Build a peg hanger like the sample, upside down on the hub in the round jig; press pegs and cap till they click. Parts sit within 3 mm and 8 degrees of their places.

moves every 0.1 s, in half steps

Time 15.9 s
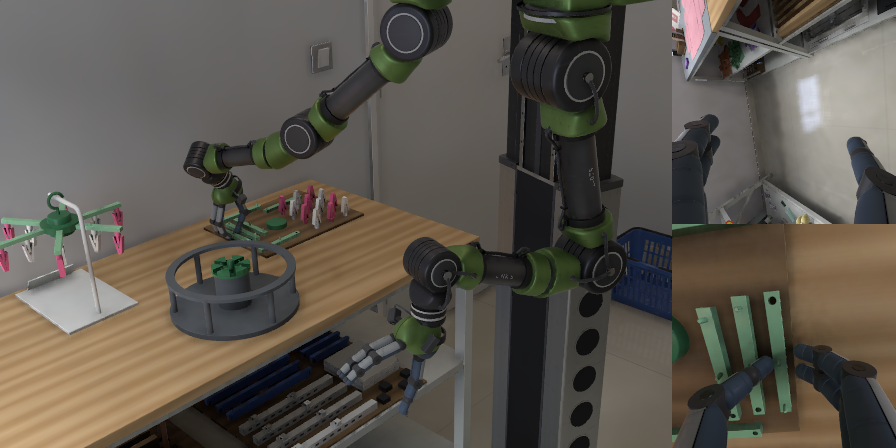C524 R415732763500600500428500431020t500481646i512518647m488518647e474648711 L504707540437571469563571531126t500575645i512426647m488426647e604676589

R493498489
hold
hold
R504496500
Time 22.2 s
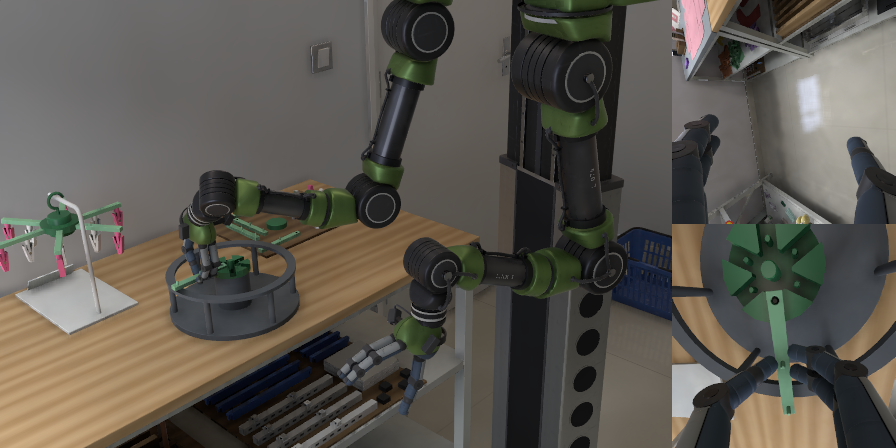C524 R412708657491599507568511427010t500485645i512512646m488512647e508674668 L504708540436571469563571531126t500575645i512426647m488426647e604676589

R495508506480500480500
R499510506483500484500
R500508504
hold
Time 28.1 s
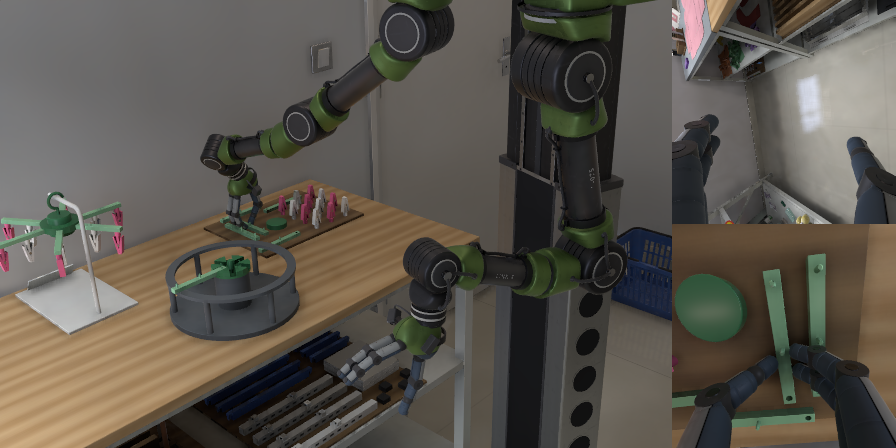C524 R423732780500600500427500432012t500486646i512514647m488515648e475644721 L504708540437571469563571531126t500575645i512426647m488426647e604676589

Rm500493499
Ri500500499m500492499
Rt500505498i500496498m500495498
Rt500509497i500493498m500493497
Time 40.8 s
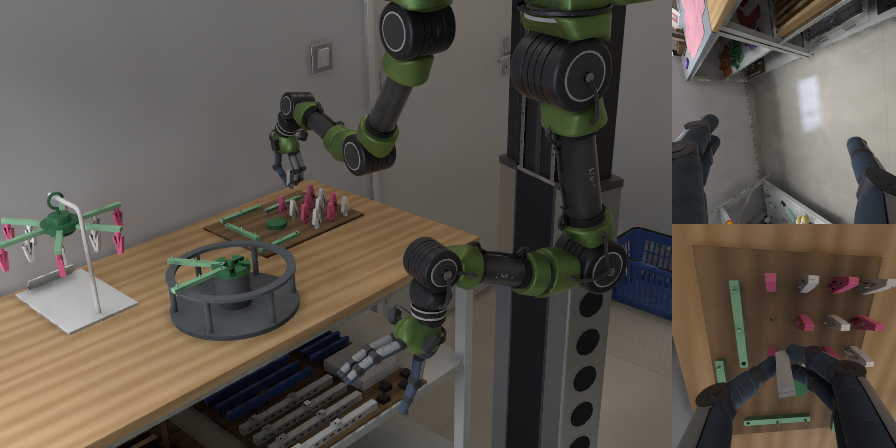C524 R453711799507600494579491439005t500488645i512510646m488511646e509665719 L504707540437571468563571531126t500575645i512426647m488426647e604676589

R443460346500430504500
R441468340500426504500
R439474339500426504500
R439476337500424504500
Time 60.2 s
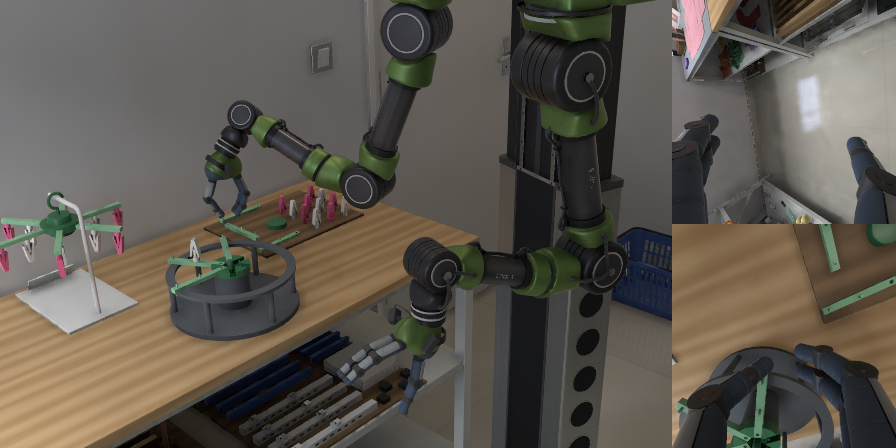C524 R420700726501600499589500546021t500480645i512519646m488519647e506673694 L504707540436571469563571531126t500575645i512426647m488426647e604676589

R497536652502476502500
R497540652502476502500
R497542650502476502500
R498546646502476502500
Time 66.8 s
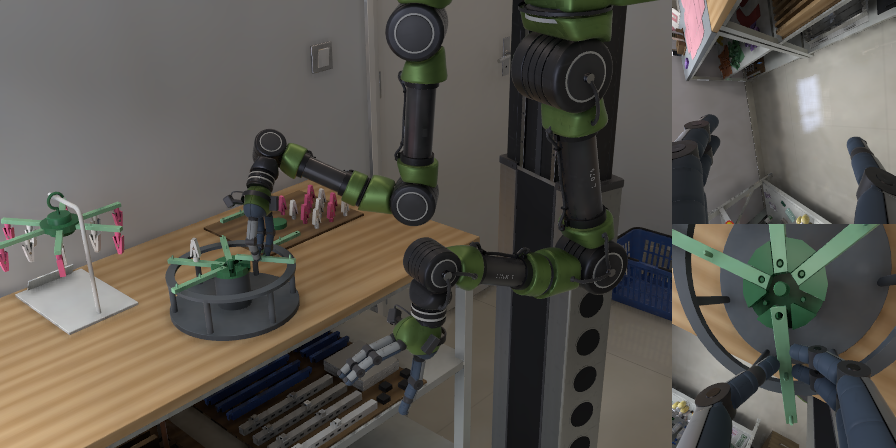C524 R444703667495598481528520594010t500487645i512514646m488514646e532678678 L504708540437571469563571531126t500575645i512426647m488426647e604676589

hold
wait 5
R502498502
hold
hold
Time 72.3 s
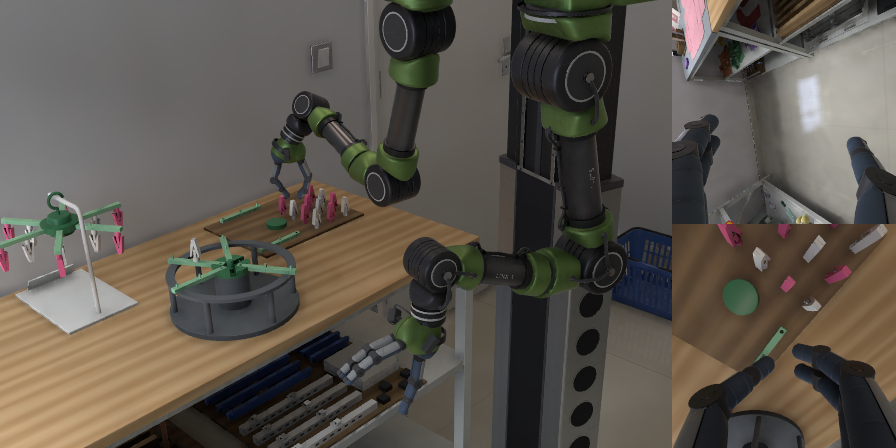C524 R459706765504600495600495492019t500482646i512517647m488518647e521675697 L504707540436571469563571531126t500575645i512426647m488426647e604676589

R528518663503564494500
R528518663503564494500
R527520661505564494500
R527520659505564492500
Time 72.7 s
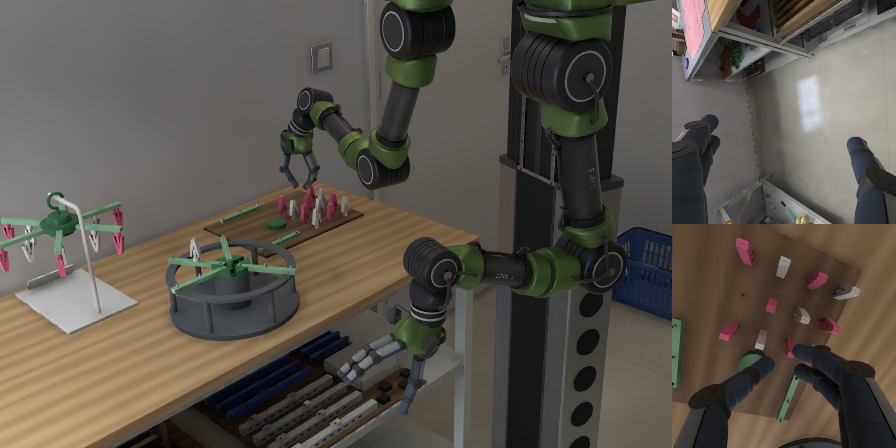C524 R463709791506600493591492458019t500482646i512517647m488518647e516671711 L504707540436571469563571531126t500575645i512426647m488426647e604676589

R527524657505562492500
R526526649505558492500
R522532625505548494500
R515534594504536496500
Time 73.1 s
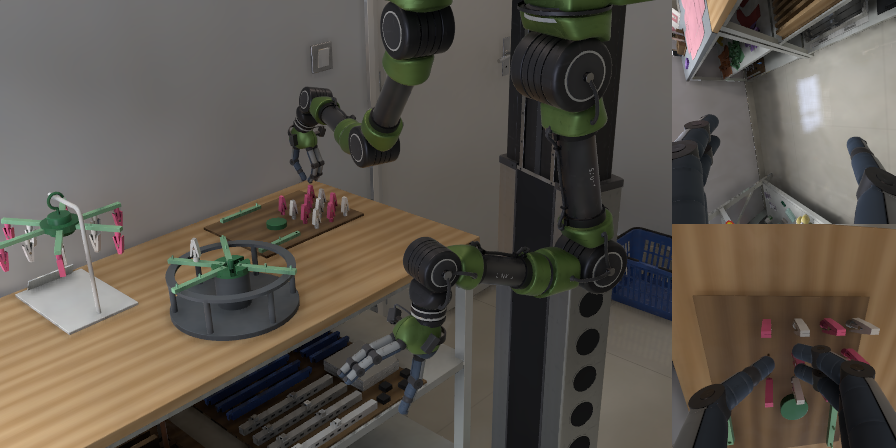C524 R467714813507599492574489433019t500482646i512517647m488517647e512662726 L504707541436571469563571531126t500575645i512426647m488426647e603676589

R511528555504522498500
R505516527504512498500
hold
hold
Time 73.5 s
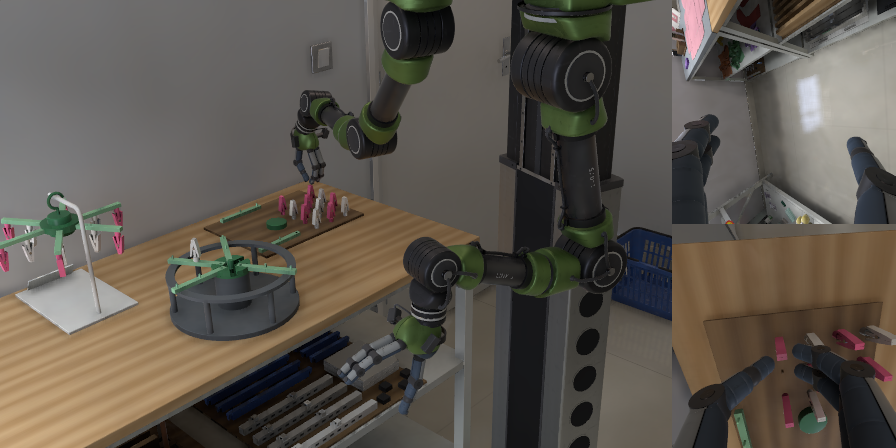C524 R468717818507599492568489428019t500482646i512517647m488518647e511659731 L504707540436571469563571531126t500575645i512426647m488426647e603676589

hold
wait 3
R500498498
hold
hold
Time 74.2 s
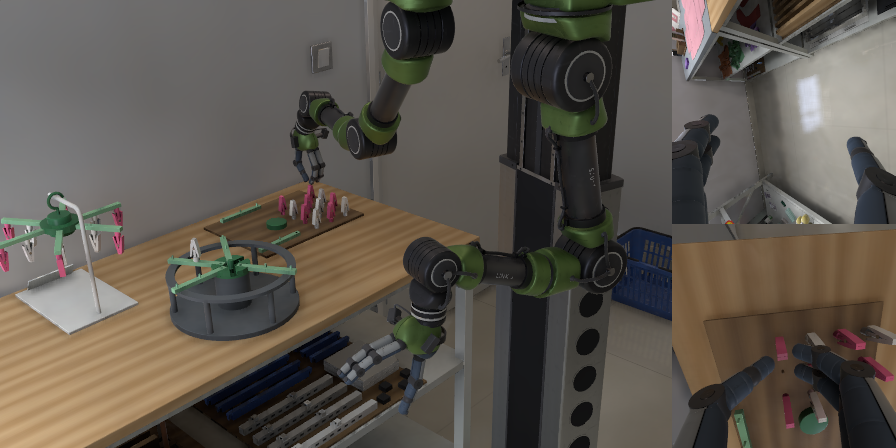C524 R467717818508599493568490428019t500482646i512517647m488518647e511659731 L504707540436571469563571531126t500575645i512426647m488426647e604676589

R500520498
R498542496500500502500
R498560496
R500566496
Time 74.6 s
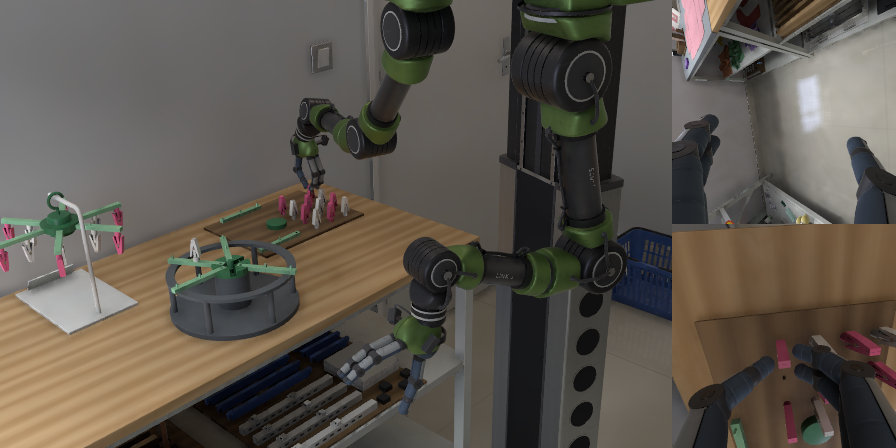C524 R467723818507599493568490428019t500482646i512517647m488518647e511659731 L504707540436571469563571531126t500575645i512426647m488426647e603676589

R500556498
R502544498500500500500
R502526498
hold
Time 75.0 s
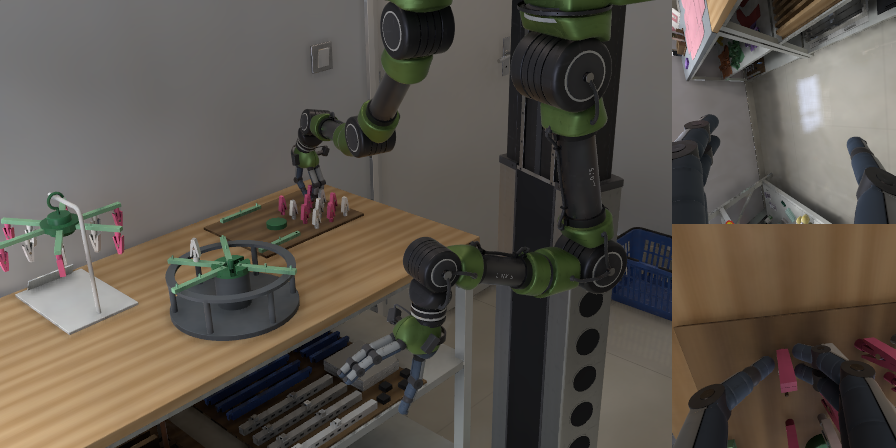C524 R467730818507599492568490428019t500482646i512517647m488518647e510658732 L504707540436571469563571531126t500575645i512426647m488426647e603676589

hold
hold
hold
R502498500t500505500i500495500m500495500
hold
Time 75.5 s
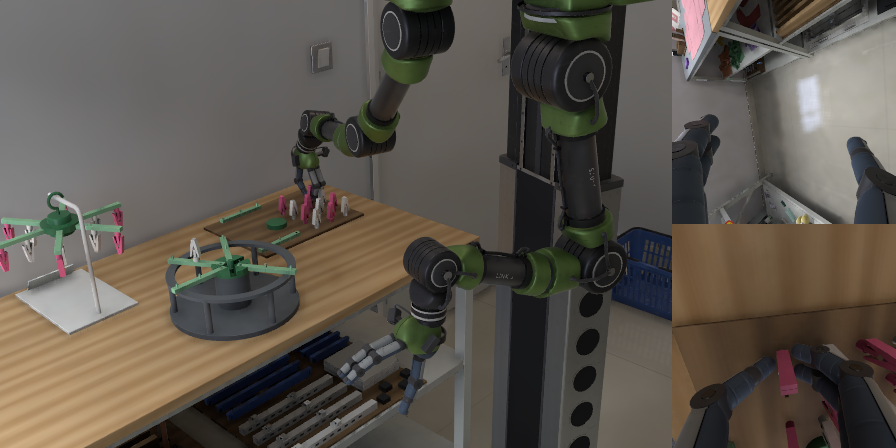C524 R467731818507599492568490428014t500484646i512515647m488515647e510658732 L504707540436571469563571531126t500575645i512426647m488426647e604676589

Rt500505500i500495500m500495500
R502496500i500498500
Rt500506497i500495498m500496498
Rt500512494i500491496m500491496
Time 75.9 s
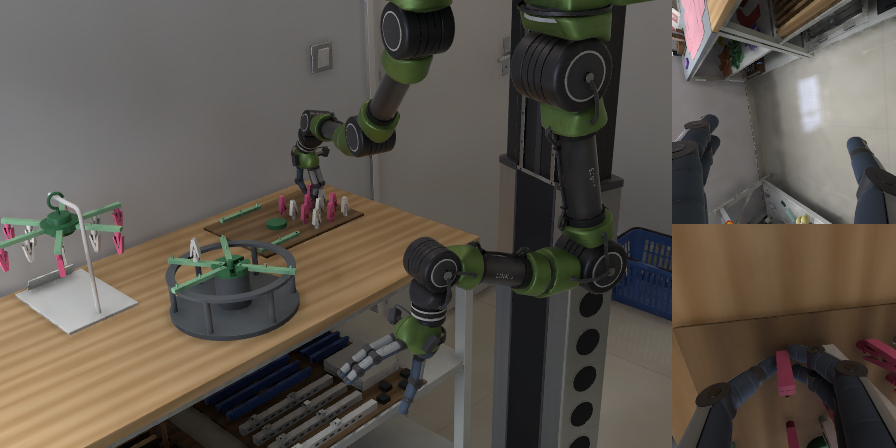C524 R467731818507599492568490428007t500488645i512512646m488512646e510658732 L504707540436571469563571531126t500575645i512426647m488426647e604676589

R502498500t500516492i500487494m500488494
R502494500m500488495
R502478500t500515492i500486494m500486494
R502454498t500516492
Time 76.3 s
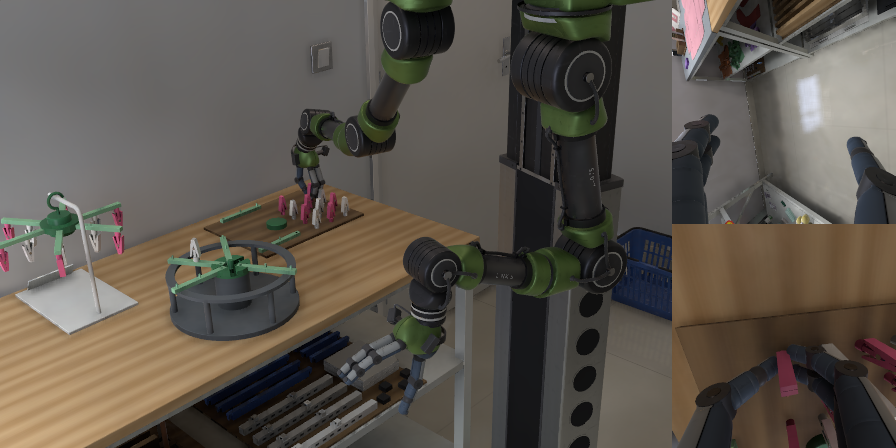C524 R467729818507599493568490428005t500489644i512511646m488512646e510658732 L504707540437571469563571531126t500575645i512426647m488426647e604676589

R501428494500498500500i500485494m500485494
R497410486500496500500t500517492
R484406456500488500500i500485493
R469410425500480500500
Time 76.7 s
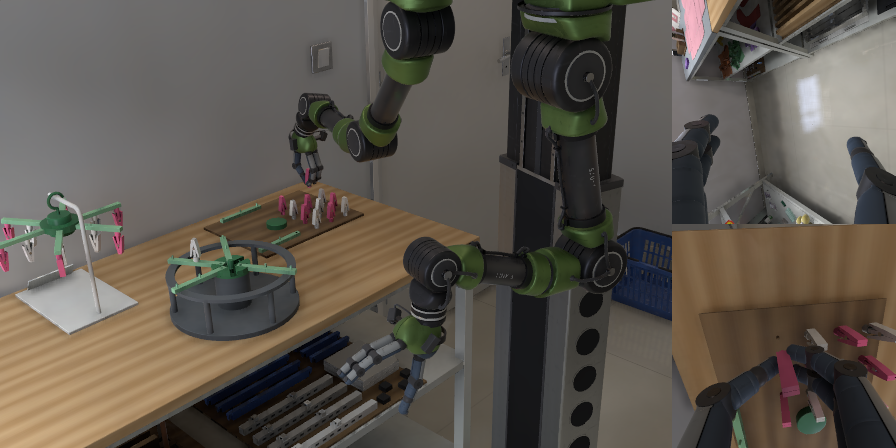C524 R466716815507600493571490430005t500489644i512511646m488512646e511660729 L504707540436571469563571531126t500575645i512426647m488426647e603676589

R452426391500472502500t500516492
R442442368500466502500
R438458353498462502500
R436466349498458500500
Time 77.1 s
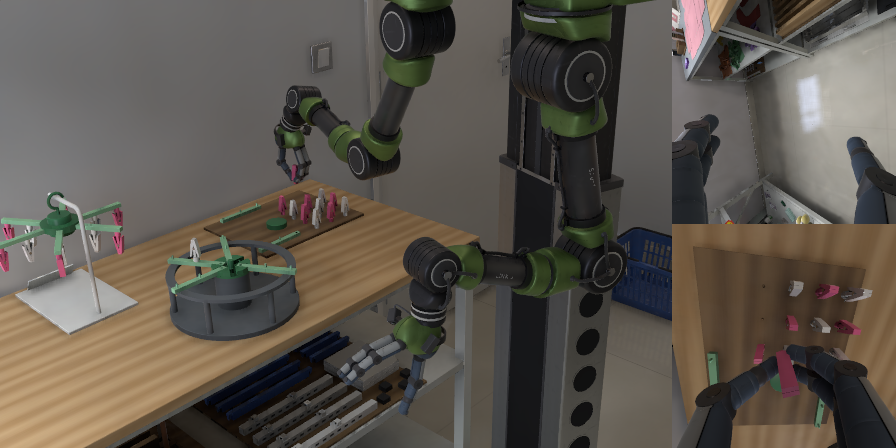C524 R457707795507600495582491444005t500489644i512511646m488512646e511667718 L504707540437571469563571531126t500575645i512426647m488426647e604676589

R436470349498458500500
R434472347498458500500
R434474347498458500500
R434476347498458500500
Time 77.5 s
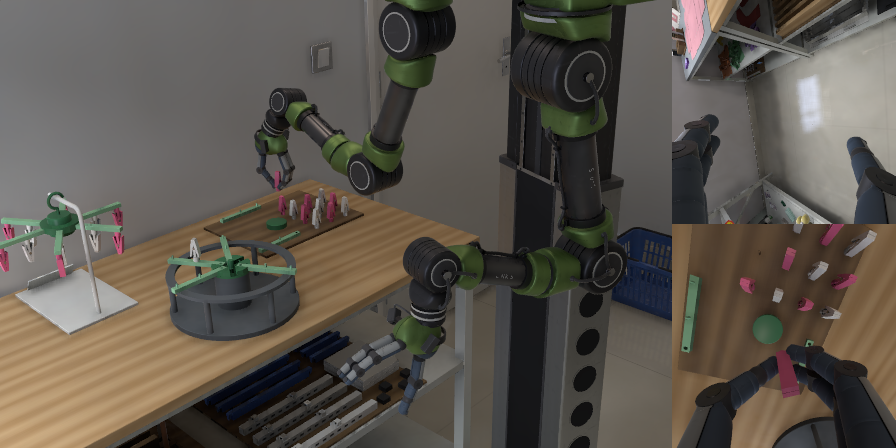C524 R446703772509600497593491464005t500489644i512511646m488512646e512671706 L504707540437571469563571531126t500575645i512426647m488426647e604676589

R434476347498458500500
R434478347500458500500
R434478347500458500500
R436480347498460500500
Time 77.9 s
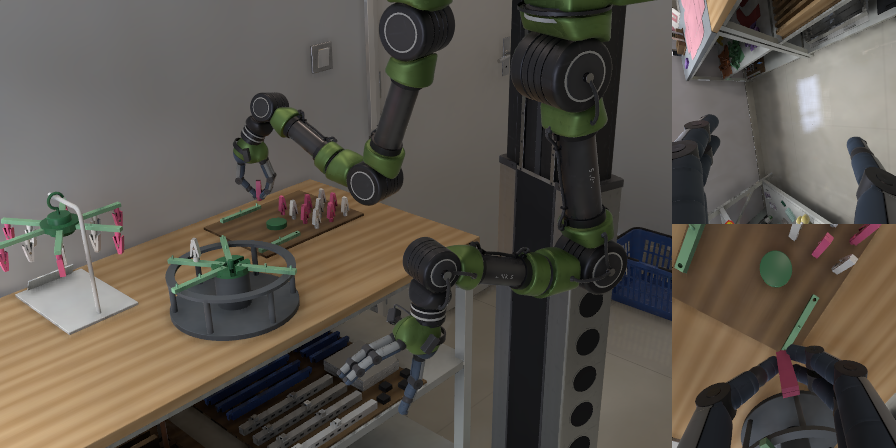C524 R436699748509600500599491486005t500489644i512511646m488512646e511673697 L504707540437571469564571531126t500575645i512426647m488426647e604676589

R434480347498460500500
R436484347498460500500
R434486349498458500500
R438492353498460500500t500515493m500484493
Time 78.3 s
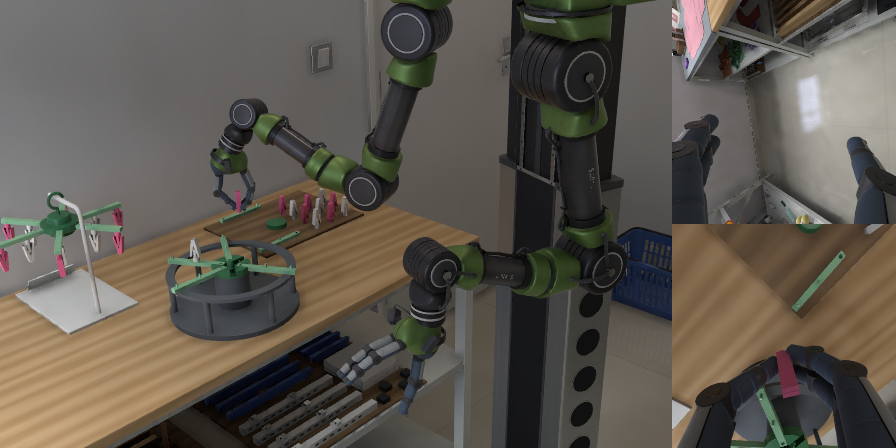C524 R425697725510600502599490508005t500489644i512511646m488512646e509674691 L504708540437571469564571531126t500575645i512426647m488426647e604676589

R444504368498464500500
R456518391498470500500
R473522429
R486520462498490500500
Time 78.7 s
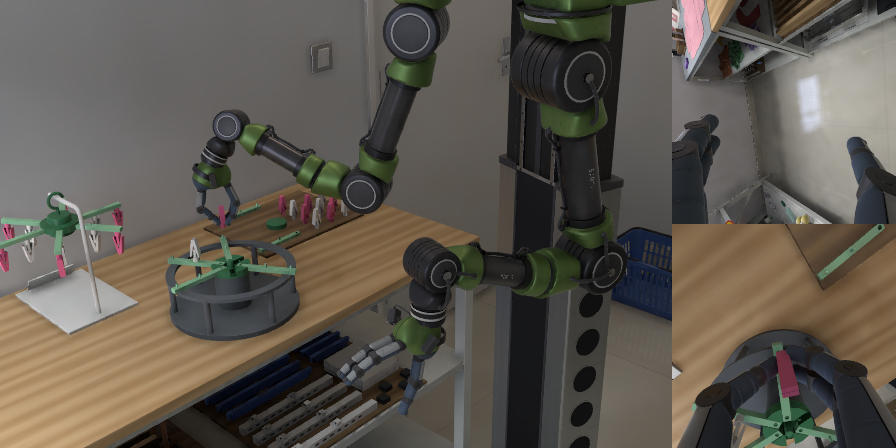C524 R418699708510599503597489523005t500489644i512511646m488512646e506674687 L504708540437571469564571531126t500575645i512426647m488426647e604676589

hold
R500506496
hold
hold
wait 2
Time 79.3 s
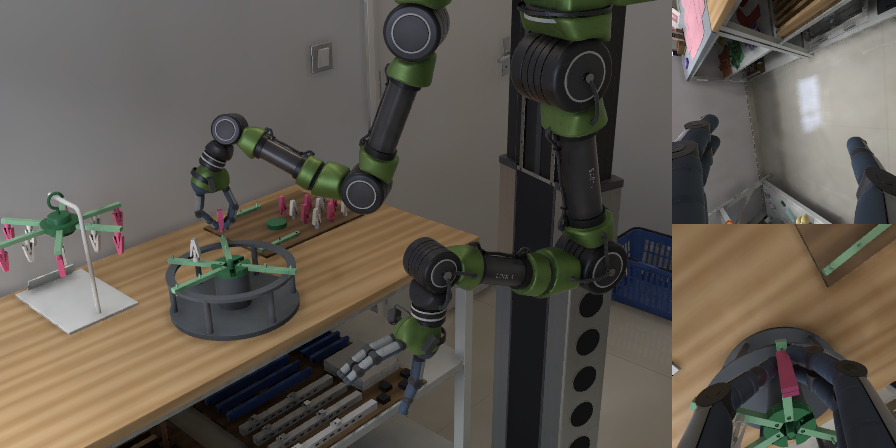C524 R417701707510599502597490524005t500489644i512511646m488512646e506674687 L504708540437571469563571531126t500575645i512426647m488426647e604676589

R504498500
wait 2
R504500500500504500500
R504504498500508500500
R506506499500510498500
R504508498500510498500
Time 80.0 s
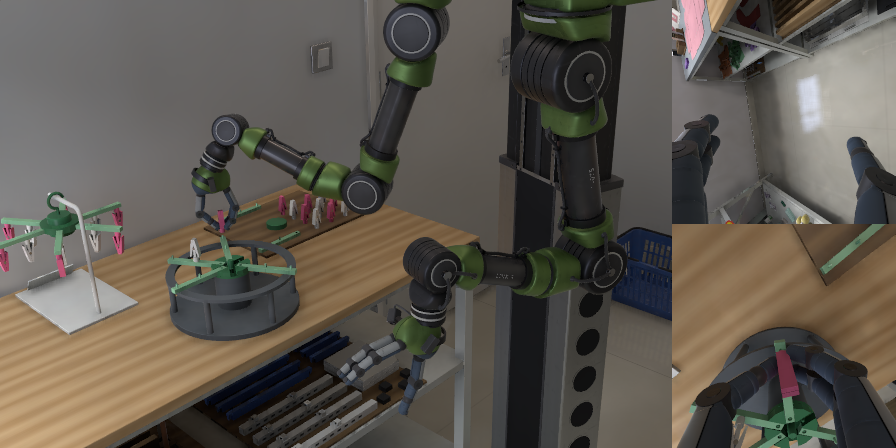C524 R418701707511599502597489521005t500489644i512511646m488512646e507674687 L504708540437571469563571531126t500575645i512426647m488426647e604676589

R504506498
R502506498
R502508498500502500500
R502510500
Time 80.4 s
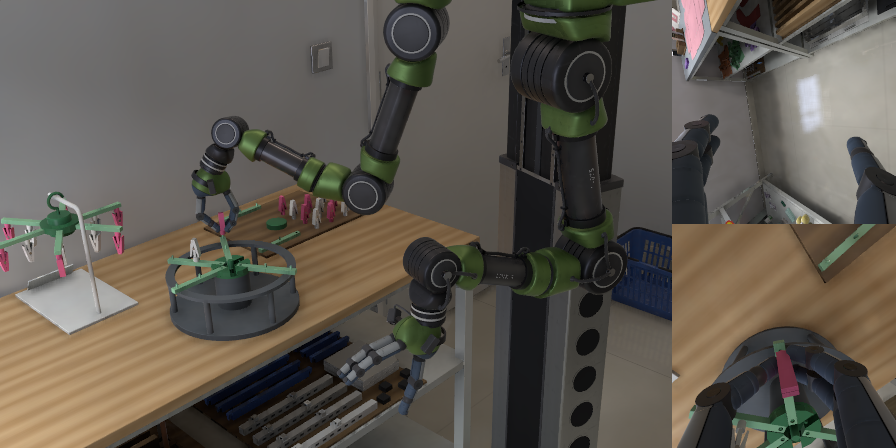C524 R418703707511599501598488518005t500489644i512511646m488512646e507674686 L504708540437571469563571531126t500575645i512426647m488426647e604676589

hold
hold
hold
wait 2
R504506500
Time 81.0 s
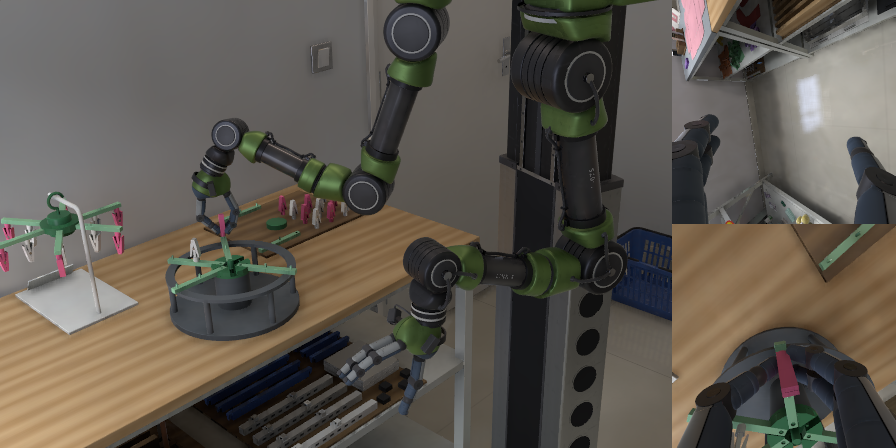C524 R418704707511599501598488518005t500489644i512511646m488512646e507674686 L504708540437571469563571531126t500575645i512426647m488426647e604676589

R504512500
R504516500t500514494m500484492
R502520500
R502522500
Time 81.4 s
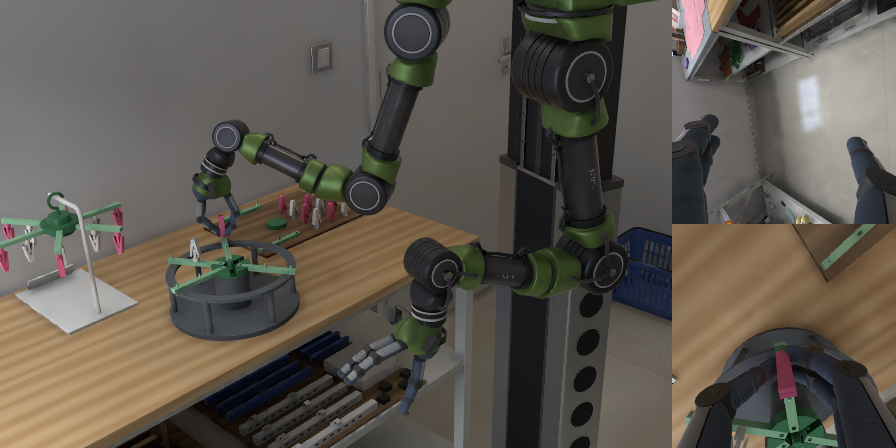C524 R418705707511599501598489518005t500489644i512510645m488511645e508674686 L504708540436571469563571531126t500575645i512426647m488426647e604676589

R502520500t500516493
R504512500t500517492i500485493m500483492
R504500500
R502496500
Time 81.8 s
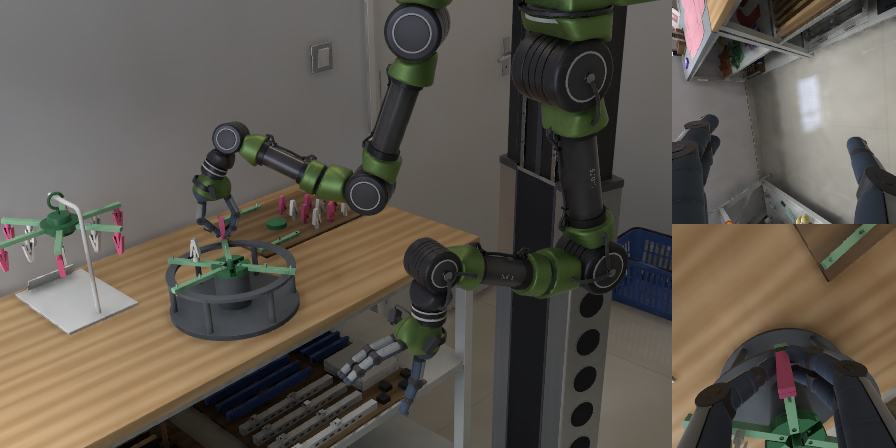C524 R418706707511599501598489518005t500489644i512510645m488511645e508674686 L504708540436571469563571531126t500575645i512426647m488426647e604676589

R502492500i500484493
R502490500
hold
hold
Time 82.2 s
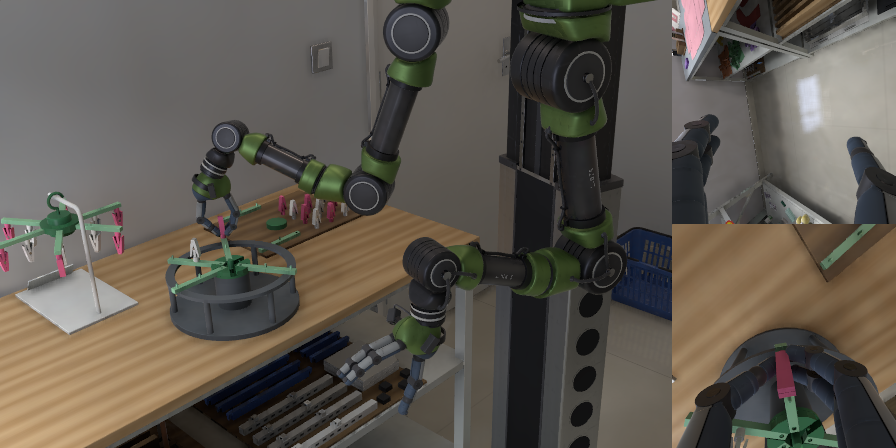C524 R418705707512599501598488518005t500489644i512510645m488511645e508674686 L503708540437571469564571531126t500575645i512426647m488426647e604676589

hold
hold
hold
R502502500t500513495i500488495m500487495
R502504500t500505498i500496498m500496498
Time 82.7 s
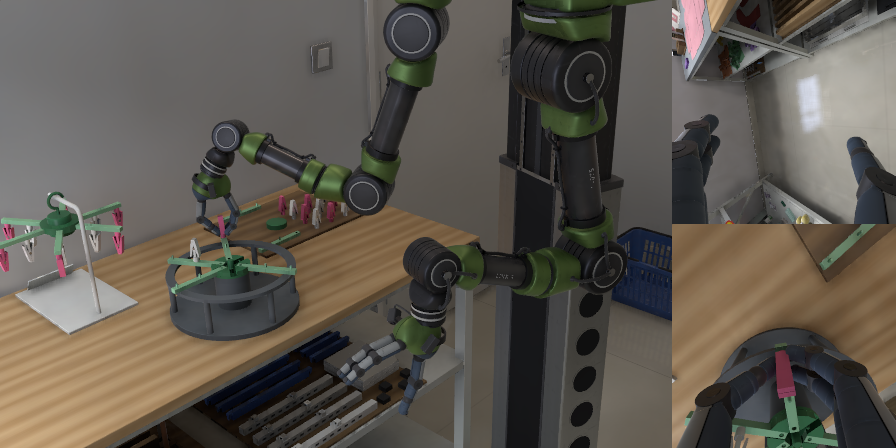C524 R418705707512599501598488518005t500488644i512510645m488511645e507674686 L504708540437571469564571531126t500575645i512426647m488426647e604676589

Rt500499500i500501500m500501500
R502496498t500498500i500502500m500502500
R502476498t500497500i500503500m500503500
R502452498
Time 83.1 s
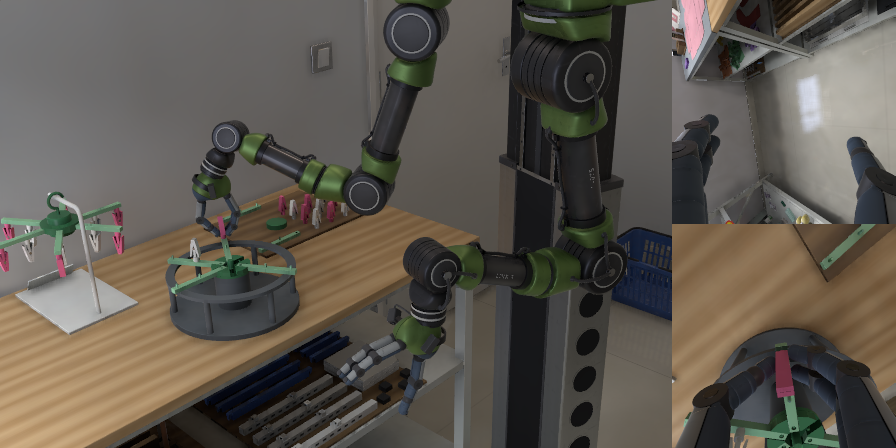C524 R418705707512599501598488518010t500486645i512513646m488513646e507674686 L504707540437571469563571531126t500575645i512426647m488426647e604676589

R502422500
R506406505500502500500t500499500i500502500m500501500
R521410532500510500500t500498501i500503501m500502501
R540430566500518500500t500498501m500502501
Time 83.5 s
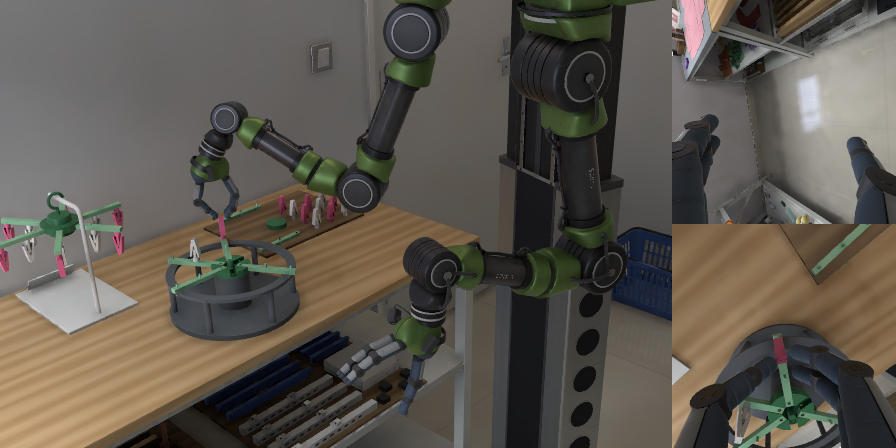C524 R418692708511599501598489516014t500484645i512515646m488515646e504673688 L504708540437571469563571531126t500575645i512426647m488426647e604676589

R560464602500528500500t500498501
R574492626500534500500i500501500
R583514639500538500500t500499500i500501500m500501500
R585524643502540500500
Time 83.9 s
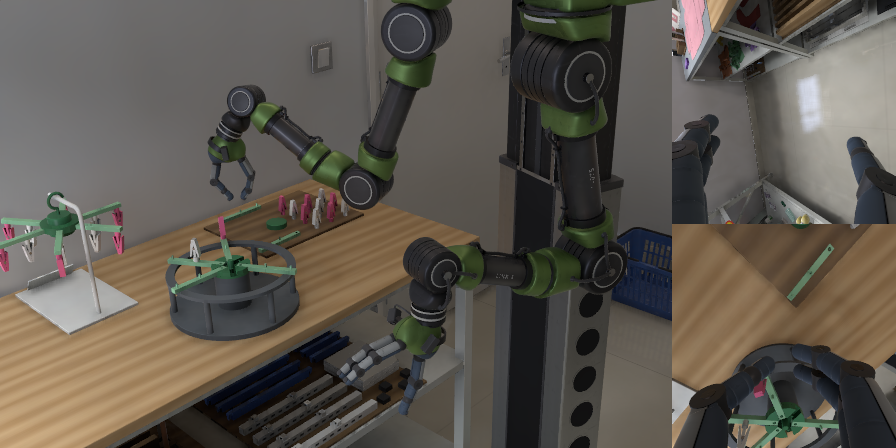C524 R427688723511599499599489503017t500482646i512517646m488517646e507673692 L504708540436571469563571531126t500575645i512426647m488426647e604676589

R586530645502540500500
R586534645502540500500
R587536643502540500500
R587536643502540500500
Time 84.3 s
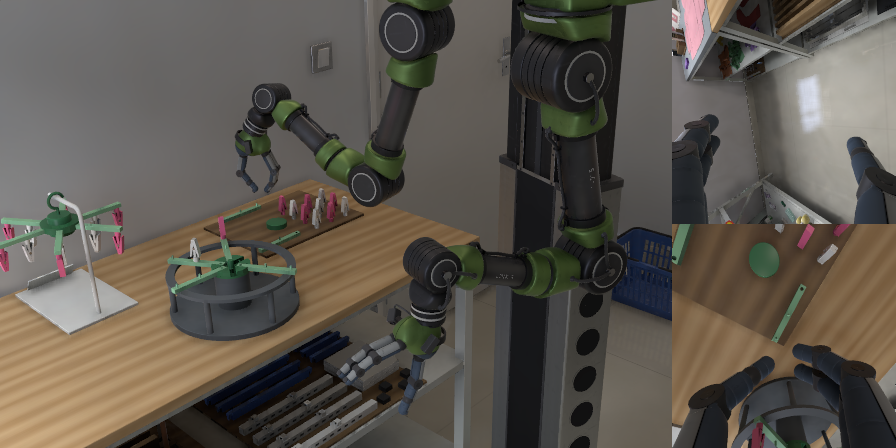C524 R441694749510599497597489478018t500482646i512517646m488517646e512674697 L504708540436571469563571531126t500575645i512426647m488426647e603676589

R585538643504540500500
R585538643504540500500
R585540643502540500500
R585540643502540500500
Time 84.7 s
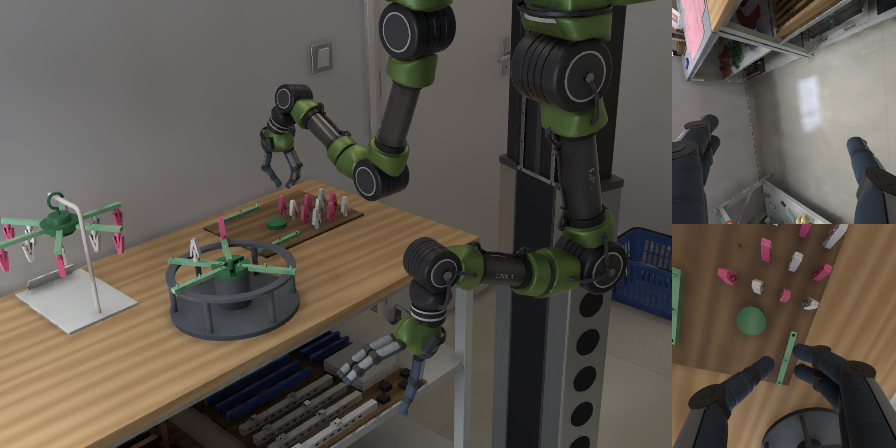C524 R454700771509599495590490458018t500482645i512517646m488517646e515673703 L504707540436571469563571531126t500575645i512426647m488426647e603676589

R585542643502540500500
R583544641502540500500
R581546638502538500500
R578548632502536498500
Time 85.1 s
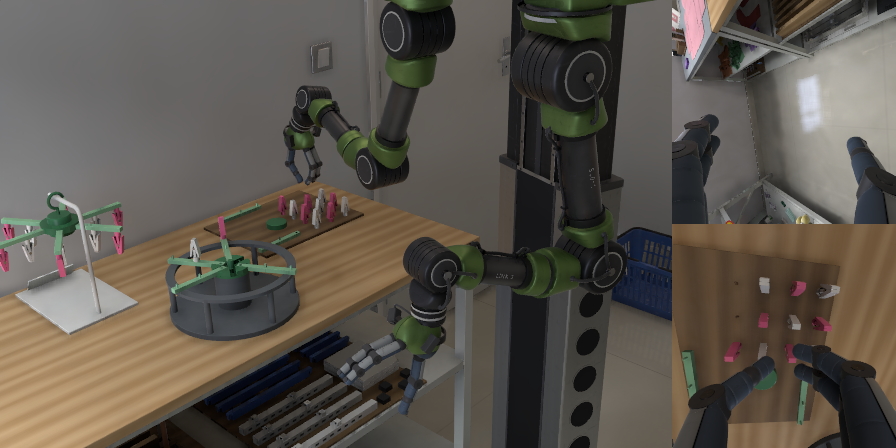C524 R467707794508599493579490439019t500482645i512517646m488517646e516670713 L504707540436571469563571531126t500575645i512426647m488426647e604676589

R566552609502530498500
R548552581502522498500
R530538547502514500500
hold
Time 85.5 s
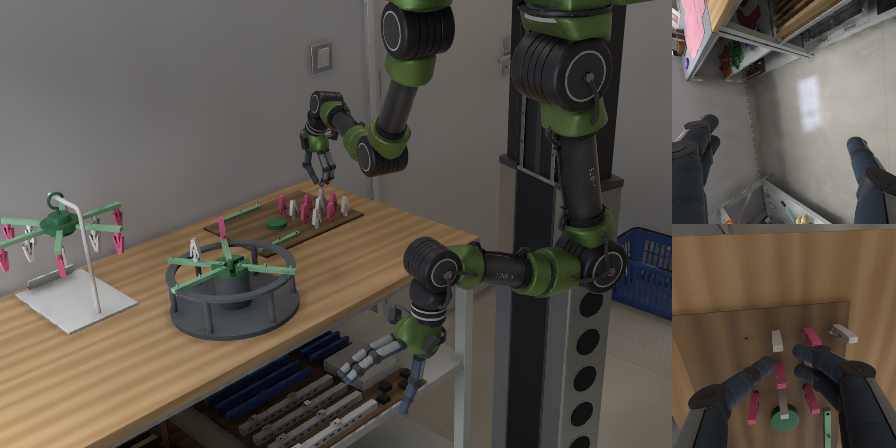C524 R476715809508599492569489429019t500482645i512517646m488517646e517666721 L504707541436571469563571531126t500575645i512426647m488426647e604676589

hold
hold
hold
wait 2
R500500498
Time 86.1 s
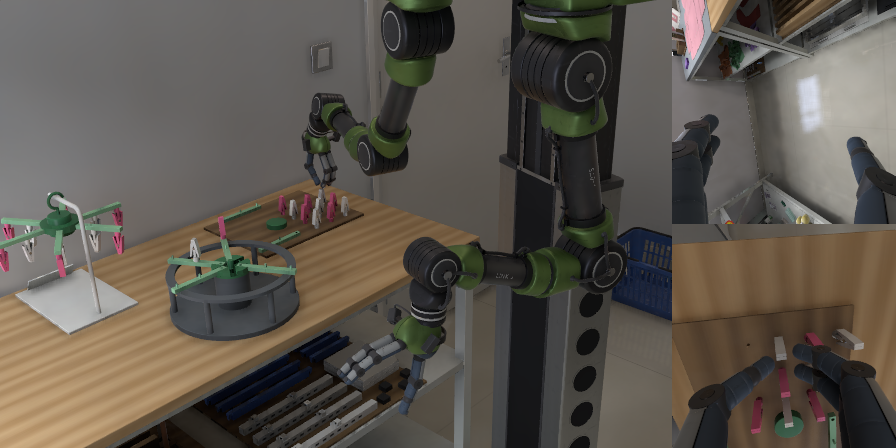C524 R476716810507599493568490428019t500482645i512517646m488517646e517666721 L504707540436571469563571531126t500575645i512426647m488426647e604676589

R498500498
hold
hold
hold
R502518500
